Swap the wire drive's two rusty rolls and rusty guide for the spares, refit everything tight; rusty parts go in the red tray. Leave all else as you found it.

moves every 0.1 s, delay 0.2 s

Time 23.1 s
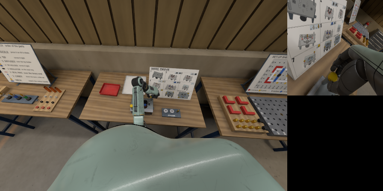C556 R521686377500600501600500505030t519532649i530581650m508581650r487548580e494658288 E474556

hold
Rt500501500i500498500m500499500
Rt500504500i500495500m500496500
Rt500505500i500494500m500494500
Rt500505500i500493500m500494500
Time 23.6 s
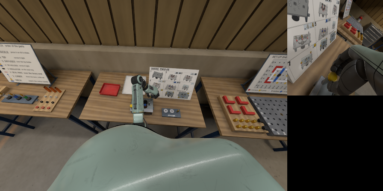C556 R521686377500600500600500498028t519532649i530580650m508580650r487548580e494656292 E474556

Rt500500499i500498500m500494500
Rt500505499i500496499m500498499
Rt501513496i499493497m499495497r500500497
Rt502521494i499490496m499492496r500500496
Rt502522493i498489496m499491496
Rt502520494r500500497
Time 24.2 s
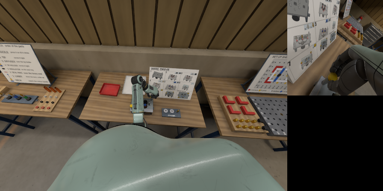C556 R521686377500600500600500498020t519535649i531575650m508575650r487549579e494656291 E474556

R501498499500499500500r500500497
R501497499500496500500r500500497
R501496499500493500500t502520494r500501497
R500496499501486500500r500501497
R500497499501478500500
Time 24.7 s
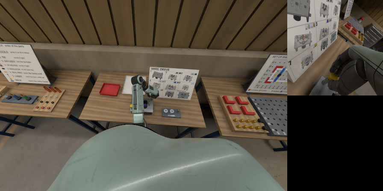C556 R521686376500600499600500503019t520536648i531574650m508574649r487549573e494656290 E474556

R501497500501470500500r500501497
R501497500500464500500
R501497500501461500500
R501497500501462500500t500520494r500501498
R501497500501464500500
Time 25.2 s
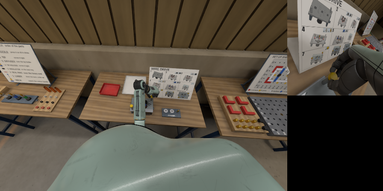C556 R521686377500600499585501552019t520536648i531574650m507574649r487550569e497662276 E474556

R501497500501464500500
R501497500501465500500
R501497500501465501500
R501497501501465501500
R500497501501465501500
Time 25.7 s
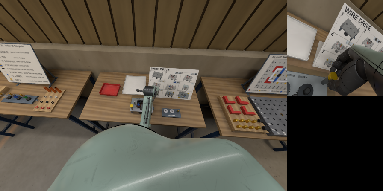C556 R521686376501600499539501592018t520536648i531574650m507574649r487551567e500663270 E474556

R500498500501465501500
R500500500500464501500
R500501501500463500500
R500500501500461500500
R500500500499459501500
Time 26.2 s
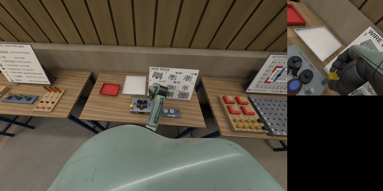C556 R521685377500600500473500596018t519536648i531574650m507574649r487551567e506661275 E474556

R500500500499459501500
R500499500499461501500
R500499500499466501500
R499499500499472501500
R499499500499482500500
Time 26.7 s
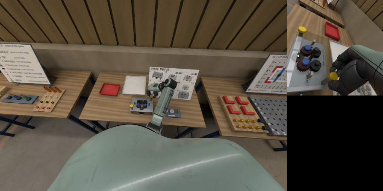C556 R521685377501600501414500552018t519536648i531574650m507574649r487551567e515654291 E474556

hold
hold
R500499499500500501500
hold
hold
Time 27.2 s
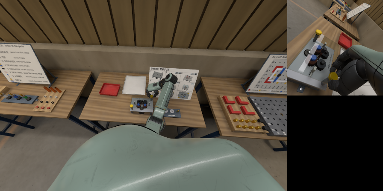C556 R521685377500600500403500526018t519536648i531574650m507574649r487551567e518649298 E474556

R500496500500502500500
R500490500500505499500
R498483501500508500500
R495477502500511500500
R484481509500510500500
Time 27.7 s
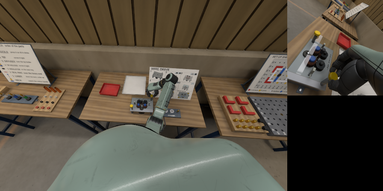C556 R521683377500600500404500529018t519536648i531574650m507574649r487551567e518650298 E474556

R467492519500507500500
R456503526500508500500
R453510528500513500500
R454514527500517500500
R455516526501519500500
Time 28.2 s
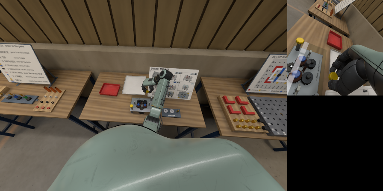C556 R508676385500600500411500545018t519536648i531574650m507574649r487551567e513650299 E474556

R456518525501520500500
R456520525501519500500
R456523526502519500500
R457525525502519500500
R458526524502519500500
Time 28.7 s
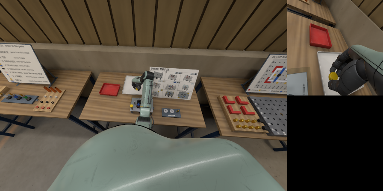C556 R484685399500600498432502573018t519536648i531574650m507574649r487551567e500651300 E474556

R459528524502519500500
R462531522502519500500
R465535520502519500500
R474535515502515500500
R485532508502510500500
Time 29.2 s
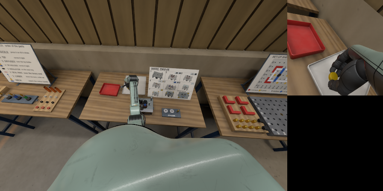C556 R459702414500600499466501594018t519537648i531574650m507574649r487551567e486648304 E474556

R495526503501506500500
R499518500501503500500
R501510499
hold
hold
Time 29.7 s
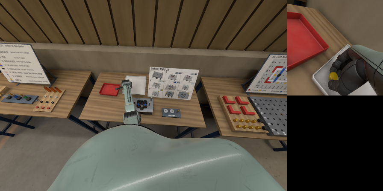C556 R453716417500600499479501598018t519537648i531574650m507574649r487551567e483646306 E474556

R500501500t502519494m500493497
Rt501509498i499495499m500496499
R500499500500501500500t500499500i500501500m500499500
R500499500500502500500m500501500
R500500500500502500500
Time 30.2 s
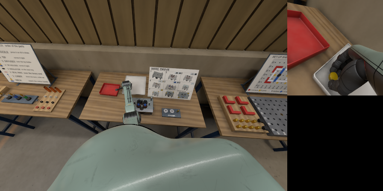C556 R454717417500600500479500598019t519536648i531574650m507574650r487551567e483646306 E474556

Rt500500499i500501500m500501500
R500499500500501500500t500499500i500502500m500501500
Rt500496500i500505500m500505500
Rt500496500i500504500
Rt500498500r500499503
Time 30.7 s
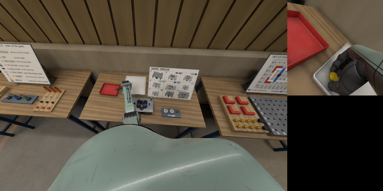C556 R454717417500600500482500598023t518534648i531577650m507576650r487551567e483647305 E474556

Rt501500500r500499506
R500498500r500499506
R500492500m501500500r500499507
R500483499500501500500r500499506
R502472493500506500500r500499505
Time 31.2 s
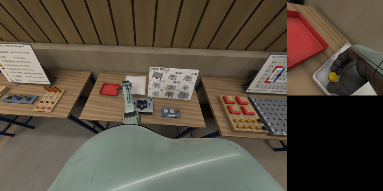C556 R454716417500600500483500598030t519531648i531581650m508581650r487550572e483647305 E474556

R505463486500511500500
R507463478500513500500
R509466472499514499500r500500501
R511468466499515499500
R513468462499516500500
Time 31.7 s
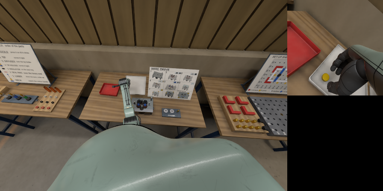C556 R456701412499600501496499600030t519531648i531581650m508581650r487549579e483651298 E474556

R515470458499516500500
R515471456498517499500
R515473455498517499500
R515475454498517499500
R515478453498517499500
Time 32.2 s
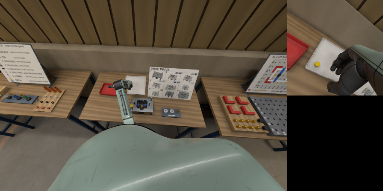C556 R463683390499600501526499596030t519531648i531581650m508581650r487549580e484659283 E474556

R516480452498517500500
R517486451498516500500
R517493452498516499500
R513503462498514499500
R507513477499510499500
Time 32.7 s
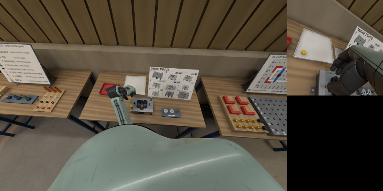C556 R471672364499600501555500583030t519531648i531581650m508581650r487549580e486663270 E474556

R503513490499506499500
R501506497
hold
hold
R500501500
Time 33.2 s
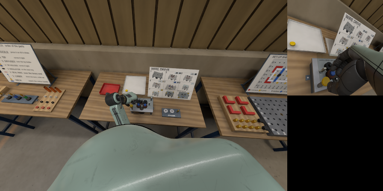C556 R475675352500600501568499573030t519531648i531581650m508581650r487549580e489665261 E474556

R500508500499501500500
R500515500499502500500
R500520500500502500500
R500520500501502500500
R500517500
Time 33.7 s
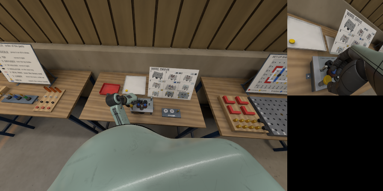C556 R475680352500600499569500572030t519531648i531581650m508581650r487549580e489665261 E474556

R500512500
R500507500
R500502500500500500500
hold
hold
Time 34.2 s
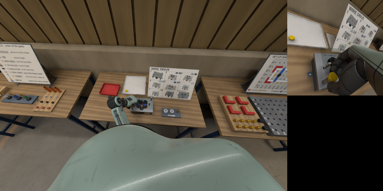C556 R475687352500600500570500571030t519531648i531581650m508581650r487549580e491665257 E474556

R496499493
R492499488
R491499494
R489500503i499494499
R485500506i498492498m500495498
R485500508i499492498m500492498
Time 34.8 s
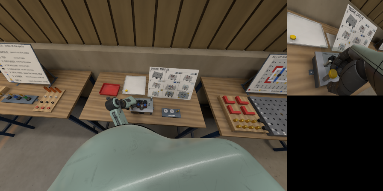C556 R473686350500600501571499571036t519531648i532587651m508585651r487549580e490665256 E474556

R501501517i499495499m500487497
R518501524i500500501m500484496
R520500512i500502501
R514500496m500501500
R511500489t499502500i500501500m500504502
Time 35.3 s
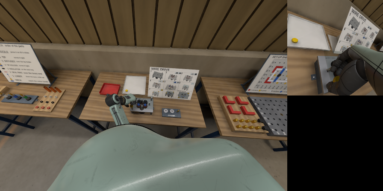C556 R474686358500600500570500571028t519531648i530578649m508578649r487549580e489664262 E474556

R512500487t494504500m500504502
R516500489m500502501
R516501491t490509498
R499501484t493512498
R480500476t497510498
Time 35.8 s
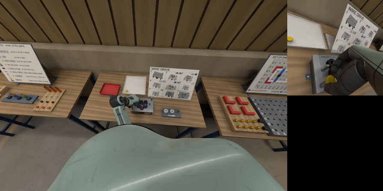C556 R479686354500600500570500571037t522524650i530580650m508580650r487549580e492665258 E474556

R478500487t502501500
R486501503t503497500
R487502511t503496501i500489498
R486501511i500486498
R484501508i500486497
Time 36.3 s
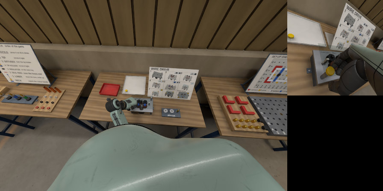C556 R474686348501600501571499570033t518534648i530591651m508580650r487549580e491666255 E474556

R484501508t501500500i499488498
R501501516i499493498m500489497
R518501524i500502501m500485497
R521501513i500506501m500491497
R514500496m501500500
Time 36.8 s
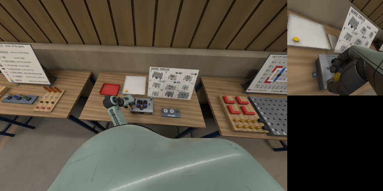C556 R470686355501600500570499571029t519532649i530574648m508585651r487549580e488665261 E474556

R511500488m500503501
R512501487t494503499m500504501
R516500490t491505499
R516500491t490509498
R498500484t493512498
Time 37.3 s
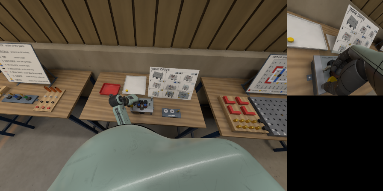C556 R478686355500600500570500571036t526525650i530580649m508580650r487549580e491665259 E474556

R479501476t497509498
R479500487t502501500
R486501504t503497501i500496500
R487502511t503497501i500489499
R486501511i500486498
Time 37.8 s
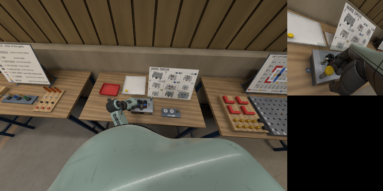C556 R475686347501600501571499571031t516535648i530590651m508581650r487549580e492666253 E474556

R484500508t501499500i500486498m500498500
R485500508i499488498m500494499
R501501516m500488498
R518502524i500502500m500485497
R521501514i500506501m500491498
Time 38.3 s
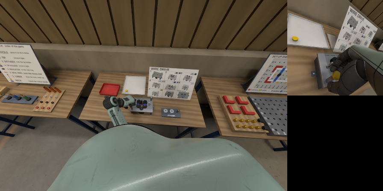C556 R469686353501600500571499571031t519532649i531575649m508590652r487549580e488665261 E474556

R514500497m500500499
R511499488m500503501
R512500487t495504499i500501500
R516500490t491505499m500502501
R516500491t490509499m500501500
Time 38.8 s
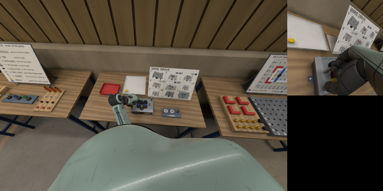C556 R477686356500600500570500571033t527527649i530580650m508579649r487549580e490665260 E474556

R499500483t492512498
R479501476t497510498
R478500487t502501500
R486500504t504497501
R487501511i500488498
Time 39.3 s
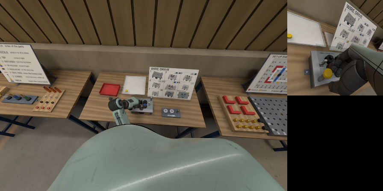C556 R476686347500600501571500571029t515535648i531584651m508581650r487549580e492666253 E474556

R486501511i500485498
R484501508i499485498
R484501508i499488498m501494499
R501502517i499493498m501489497
R518502524i500502500m500485496
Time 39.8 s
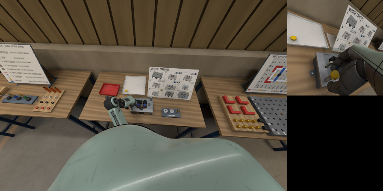C556 R470686351501600500571499570034t519532649i531580650m507590652r487549580e488665258 E474556

R521500513i500506501
R514499497m500500501
R511499488i500503501m500503502
R512500487t495504499m500503501
R516500490t491506498
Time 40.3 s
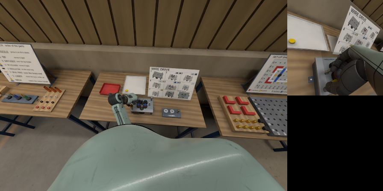C556 R476686357500600500570500571030t524529649i530579649m508578649r487549580e489665261 E474556

R516501491t491509498
R499500484t493512498
R479500477t497509498
R478500487t501501500
R486500503t503497501
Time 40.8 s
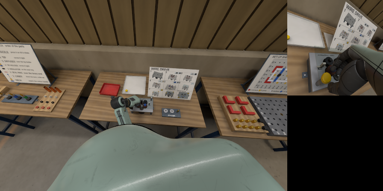C556 R479686350500600500570500571029t517532648i530580650m508581650r487549580e492666254 E474556

R487501511i500489498
R485501512i500486497
R484501508t501499500i500486497
R483501506i499488498m501494499
R495502509i499493499m501488498
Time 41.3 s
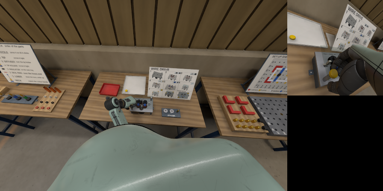C556 R471686351501600500571499570034t519532649i531583650m507588651r487549580e488665258 E474556

R508502511i500502501m500484497
R513501503i500506501m500486496
R514500494m500491497
R510500492
R505500495
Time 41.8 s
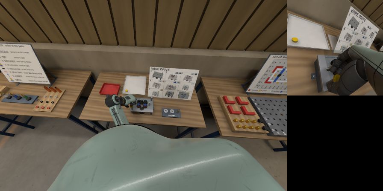C556 R472686354500600500570500571028t519532648i531578649m509580650r487549580e489665260 E474556

Rm499498499
Rm499500500
R500500500m499501500
Rm500502500
Rm500503501
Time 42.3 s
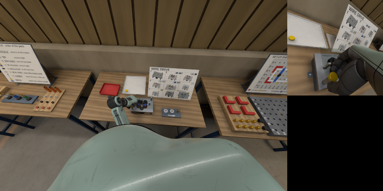C556 R475686353500600500570500571027t519532648i530580650m508576648r487549580e491665258 E474556

Rm500504501
R498500497m500503501
R495499490
R492499490
R490500499i500497500
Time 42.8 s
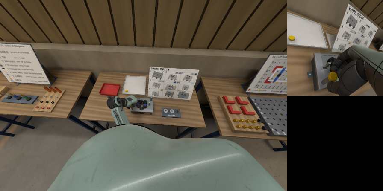C556 R475686352500600500570500571029t519532648i530580650m508580649r487549580e491665257 E474556

R487501505i499493499
R484500506i499492499m501495499
R492501512i499493499m501491498
R510502523i500498500m501486497
R520501520i500502500m500487497
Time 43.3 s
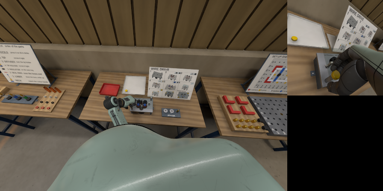C556 R470685352501600500571499571035t519532648i531581650m507591652r487549580e488665259 E474556

R518499503m500497499
R512499491m500502501
R511500487m500504501
R513500488t492505499
R517500491t491508499
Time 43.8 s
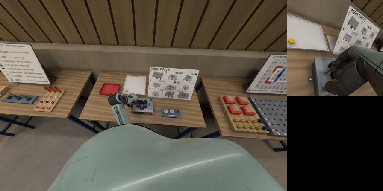C556 R476686357500600500570500571032t526528649i530580650m508578649r487549580e490665260 E474556

R508501488t491511498
R488500478t495512498
R478500480t500505499
R482500496t503499500
R487501508t504497501i500492499
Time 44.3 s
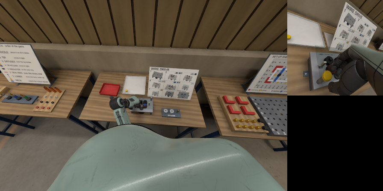C556 R477686348500600500570500571028t516534648i530581650m508580650r487549580e492666253 E474556

R487501511i500487498
R493501509499499501500i500485498
R501501507i499486498
R506501505i499489498m500494499
R506501503
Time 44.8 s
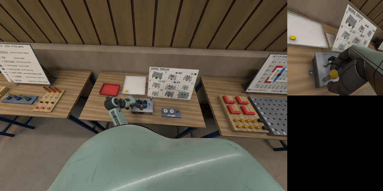C556 R472685351500600500571500571033t519532649i531584650m508585651r487549580e489665257 E474556

R505501501500506500500m500497500
R503500500500517500500i499498499m500499500
R501500500500519500500i499500500m500501500
R500500500500510500500i499501500m500502500
Ri500502500
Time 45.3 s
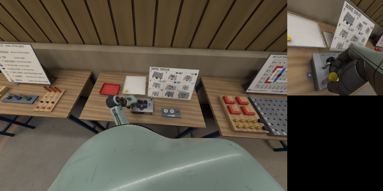C556 R475686352500600500578500562026t519532649i531575649m508579650r487549580e489665260 E474556

R500499499i500502500
Ri500502501
Rt500504500i500498501m500497500
Rt500506500m500495500
Ri500495500m500495500
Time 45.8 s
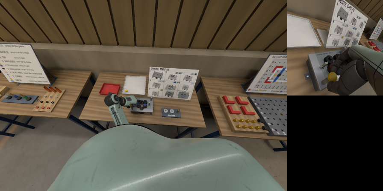C556 R475686352500600500584500555028t519532649i530578649m508581650r487549580e488664262 E474556

Rt500500499i500499500m500495500
Rm500495500
Rt500505499i500497499m500499499
Rt501513497i500493498m500497498r500500497
Rt501515497m500497498r500500496
